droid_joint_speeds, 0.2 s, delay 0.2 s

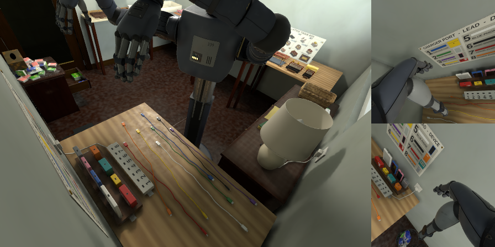R joints -52 76 102 117 96 -101 13, 326 -487 556, 0 0 -100, 100 0 0, 96, tips 15 -12 123, 21 106 124, 4 106 125, -13 107 122, -28 104 102. L joints 117 3 -79 70 -103 97 -114, 565 -66 626, 0 0 -100, -100 0 0, 96, tips 15 12 123, 21 -106 124, 4 -106 125, -13 -107 122, -28 -104 102. Torso joints 886. Base. Camera 908 180 856, -67 -18 -72, -37 92 12

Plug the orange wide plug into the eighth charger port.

[-0.01, 0.02, -0.01, 0.00, -0.01, 0.01, 0.01, 0.00, 0.000, 0.000, 0.000, 0.000, 0.000, 0.000, 0.000, 0.000, 0.000, 0.000, 0.000, 0.000, 0.000, 0.000, 0.000, -0.01, 0.00, 0.00, -0.01, 0.00, -0.01, -0.02, 0.00, 0.000, 0.000, 0.000, 0.000, 0.000, 0.000, 0.000, 0.000, 0.000, 0.000, 0.000, 0.000, 0.000, 0.000, 0.000, 0.000, 0.083, -0.004, -0.48]
